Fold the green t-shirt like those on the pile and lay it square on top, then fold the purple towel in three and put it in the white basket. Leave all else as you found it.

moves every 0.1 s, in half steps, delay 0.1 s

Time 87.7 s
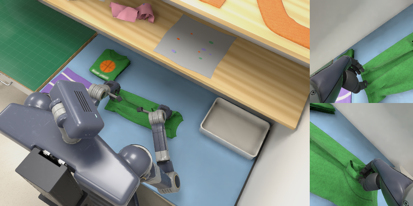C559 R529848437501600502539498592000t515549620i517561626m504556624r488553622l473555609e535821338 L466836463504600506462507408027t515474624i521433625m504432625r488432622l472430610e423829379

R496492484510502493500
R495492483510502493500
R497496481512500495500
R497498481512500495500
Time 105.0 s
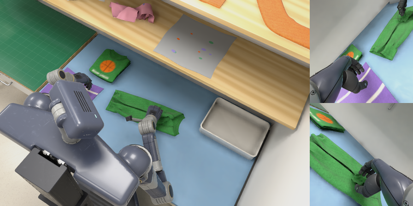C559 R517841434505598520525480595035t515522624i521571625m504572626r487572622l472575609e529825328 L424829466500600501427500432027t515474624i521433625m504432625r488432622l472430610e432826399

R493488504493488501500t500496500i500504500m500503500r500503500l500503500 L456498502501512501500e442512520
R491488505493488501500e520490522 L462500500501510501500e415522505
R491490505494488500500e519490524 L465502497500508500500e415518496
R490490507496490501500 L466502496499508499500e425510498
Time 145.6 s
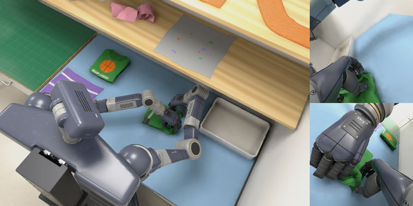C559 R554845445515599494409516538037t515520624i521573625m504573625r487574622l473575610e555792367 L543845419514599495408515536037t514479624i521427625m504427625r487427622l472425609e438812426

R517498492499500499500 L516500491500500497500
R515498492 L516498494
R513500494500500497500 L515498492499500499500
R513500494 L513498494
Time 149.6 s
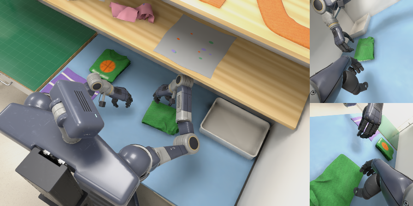C559 R532830450515599494408516536052t515513624i521580625m504581625r487581622l473584610e554790372 L475827443501600500401501487037t514479624i521427625m504427625r487427622l472424609e401827411

R463502498m500501500r500501500 L422502542500482500500
R462502500499500499500t500498500m500501500r500502500l500501500 L423502540500482500500
R463504498t500499500m500501500 L426504540501484501500
R466504498500500497500t500499500i500501500m500501500l500501500 L429504538500484503500
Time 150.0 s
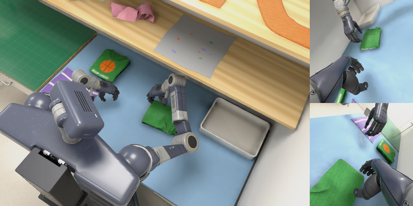C559 R524830450517598493408518535056t515511624i521582625m504582625r487583622l472585610e552791374 L458828453501600500404501473037t514479624i521427625m504427625r487427622l472424609e399829404

R469502499500500497500t500499500m500501500 L435504535499484501500
R470502497499500499500i500501500m500501500r500501500l500501500 L438504532500484500500
R473504497499500499500i500501500m500501500 L443504530501486501500
R476504497 L452502525501488501500
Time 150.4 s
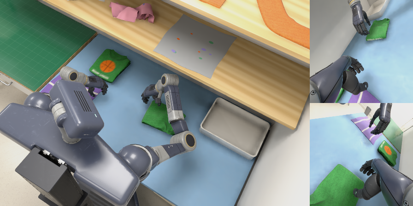C559 R517831450519598493408520535058t515510624i521583625m504583625r487584622l472586610e550792375 L443829461501600500408501461037t514479624i521427625m504427625r487427622l472424609e397829402

R486502497 L472500514
L490500504
hold
hold
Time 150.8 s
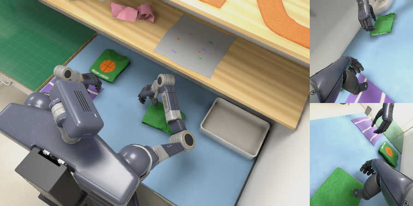C559 R514832450519598493409521535058t515510624i521584625m504584625r487584622l472586610e549793376 L436829465500600500410500456037t514479624i521427625m504427625r487427622l472424609e396829402

hold
R499498499
L503498497
hold
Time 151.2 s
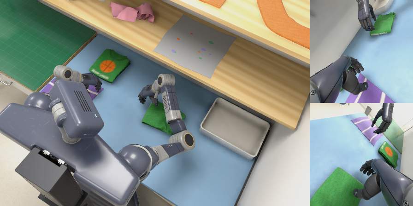C559 R514832450519598493409520535058t515510624i521584625m504584625r487584622l472586610e549793376 L436829465500600501410500456037t514479624i521427625m504427625r487427622l472424609e396829402

hold
hold
R497502497499500496500t500503500i500498500m500499500r500496500l500496500
R494506497498500491500t501512499i500494500m500497500r500494500l500494500
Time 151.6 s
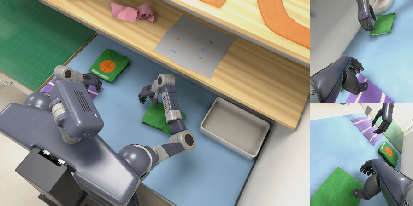C559 R514832450519598492409521535058t515510624i521584625m504584625r487584622l472586610e549793376 L436829465500600501410500456037t514479624i521427625m504427625r487427622l472424609e397829402

R493508498496500490500t500505500m500495500l500497499
R493510498496502490500t500504500i500495500m500495500r500495500l500497499
R492512497496502490500t500502500i500495500m500495500r500495500l500496500
R492514497496502490500t500503500m500495500r500495500l500494500
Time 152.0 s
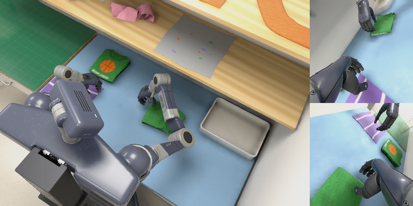C559 R513834450527596489411529535045t515517624i521577625m504578625r487577622l472580609e548792378 L436829465500600501410500456037t514479624i521427625m504427625r487427622l472424609e397829402

R492516497496502490500t500503500i500496500m500495500l500496500
R492518497496500490500t500508499i500496499m500498499
R494520497498500491500t500501500i500499500m500498500
R497520497498502491500t500506499i500497500m500498500
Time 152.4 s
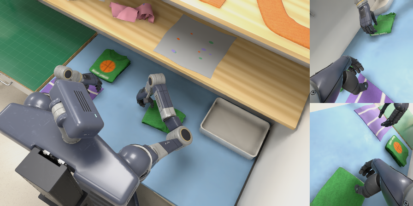C559 R511838449534593486414536535034t515524624i521572625m504573625r487573622l472575609e546792380 L436829465500600501410500456037t514479624i521427625m504427625r487427622l472424609e397829402

R496522496498500491500t500497501i500501501m500499501e495496507
R497522497497500494500
R499522499499500496500
R499524496
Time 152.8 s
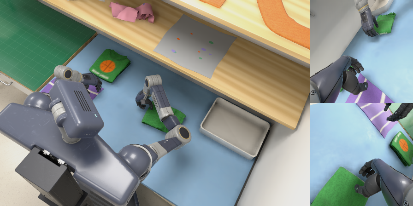C559 R511843449539591484416542534036t515522624i521572626m504572626r487573622l472575609e545791381 L436829465500600501410500456037t514479624i521427625m504427625r487427622l472424609e397829402

R499522496
R500520497500500500500
R501518499
R501516499
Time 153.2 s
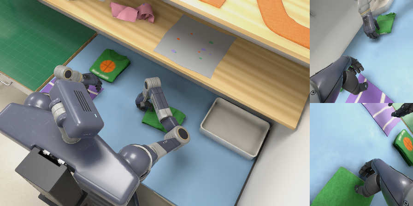C559 R511848449539591484416542534036t515521625i521572626m504572626r487573622l472575609e544793381 L436829465500600501410500456037t514479624i521427625m504427625r487427622l472424609e397829402

R500508497
R500502497
hold
hold
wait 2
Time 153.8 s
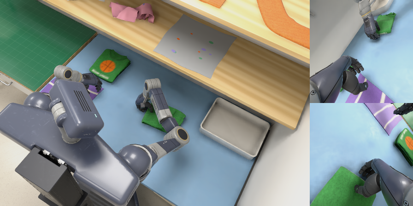C559 R511850449539591484416542534036t515521625i521572626m504572626r487573622l472575609e543794381 L436829465500600501410500456037t514479624i521427625m504427625r487427622l472424609e397829402

hold
R502498496
hold
R500500497
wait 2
R503498497t500504499i500498499m500498499r500493500l500493500
R506498497t500509498i500495499m500497499
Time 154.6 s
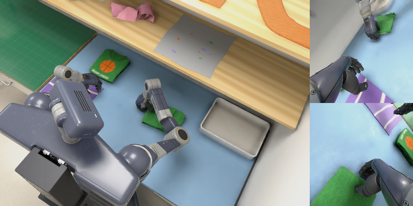C559 R511850449539591484416542534036t515521625i521572626m504572626r487573622l472575609e544795380 L436829465500600501410500456037t514479624i521427625m504427625r487427622l472424609e397829402

R507500496t501518496i500490498m500495499
R506500495t502519495i500490498m500495499
R506500495t500495502i500501501m500499501r500499500l500499500
R506500495t500502500i500498500m500497500r500497500l500496500
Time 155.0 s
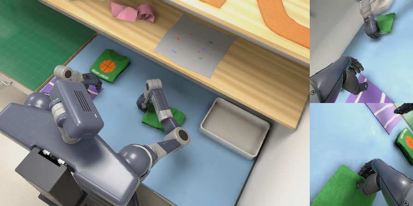C559 R513850448539591484416542534013t516537621i521563624m504567624r487566622l472569609e544795380 L436829465500600501410500456037t514479624i521427625m504427625r487427622l472424609e397829402

R506500495t501515494i500490497m500493498r500496500
R506500495t503530486i499483494m500490496r500496500l500496500
R506500495t503524488i499486495m500491497r500497500l500497500
R504500496t503518491i499486495r500497500l500497500
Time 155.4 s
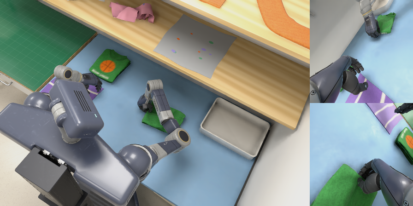C559 R514850448539591484416542534001t516545619i521560623m504561623r487563622l472564609e545795379 L436829465500600501410500456037t514479624i521427625m504427625r487427622l472424609e397829402

R504500496t503518492i500484495m500494499r500497500
R504500496t503519491i500483494r500497500l501498500
R504500496t503520490i500482494m501492498r500497500l501497500
R504500496t503521489i499481493m501492497r500497500l500496500
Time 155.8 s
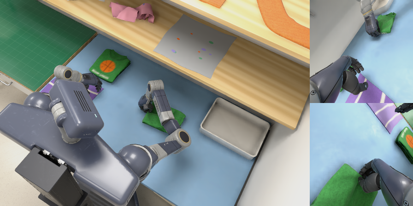C559 R515850447539591484416542534000t516547619i521561625m504560624r487559622l472561609e545795378 L436829465500600501410500456037t514479624i521427625m504427625r487427622l472424609e397829402

Ri499480493m501491497r500497500
Rt503522488i499480492r500497500l500497500
Ri499479492m500490497
Rt503523487m500490496r500498500l500498500
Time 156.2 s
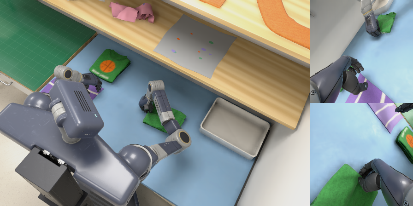C559 R516850447539591484416542534000t516547620i521560625m504559625r487555622l472557609e545795378 L436829465500600501410500456037t514479624i521427625m504427625r487427622l472424609e397829402

Ri499479491
Rt504524487i500478491m501490496r500498500l500499500
Rl500499500
hold
Rt505525486m501490495l500499500
Ri501477491r500499499
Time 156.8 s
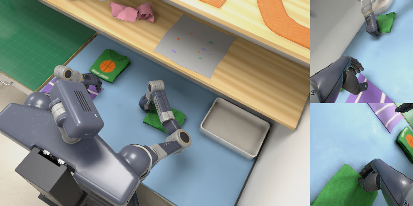C559 R516850447539591484416542534000t515547620i518560626m504557625r487553622l472555609e545795378 L436829465500600501410500456037t514479624i521427625m504427625r487427622l472424609e397829402

hold
Rm500489495
Rt504526486r500499500l500499500
R500496497i498477490
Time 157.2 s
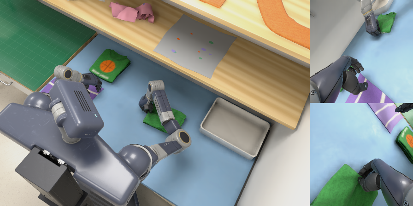C559 R516850447539591484416542534000t517547621i522559626m504556625r487552621l472554609e545795378 L436829465500600501410500456037t514479624i521427625m504427625r487427622l472424609e397829402

R501490499501500501500t503526485
R503484497503500506500t504526485m501490495r500499500l500499500
R504480496504500507500
R504478496505502509500
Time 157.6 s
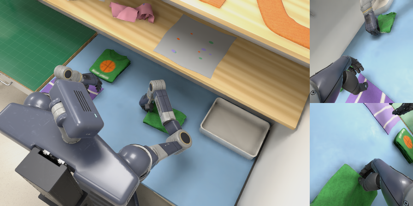C559 R516848447537592485415540535000t515547621i518560626m503556625r487551621l472553609e546795377 L436829465500600501410500456037t514479624i521427625m504427625r487427622l472424609e397829402

R506476495505502512500
R506476495505500512500
R506474495505500512500e513496488
R506472495504500513500
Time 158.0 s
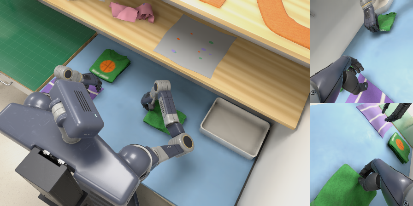C559 R517843446529595489412531537000t515547621i518560626m503556625r487551621l472552609e548796374 L436829465500600501410500456037t514479624i521427625m504427625r487427622l472424609e397829402

R509472495505500512500
R510472493505500512500
R510472493504500513500t505526485
R510474493504500513500
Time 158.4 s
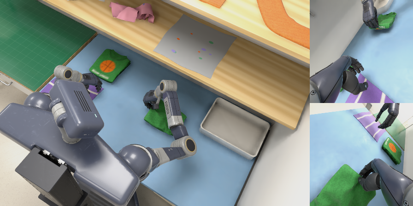C559 R519837446520598492410522538000t515547621i518560626m503556625r487551621l472552609e551796371 L436829465500600501410500456037t514479624i521427625m504427625r487427622l472424609e397829402

R512476495505500512500
R510478493505500512500
R510478493505500512500
R509480495504500510500
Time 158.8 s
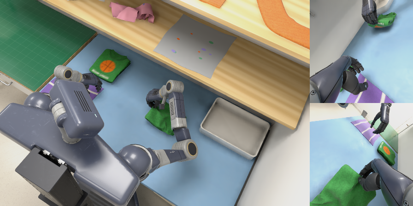C559 R521832445511599496408512538000t515547621i518560626m503556625r487551621l472552609e552796368 L436829465500600501410500456037t514479624i521427625m504427625r487427622l472424609e397829402

R506484495502500509500
R506488495503500506500
hold
R500496497
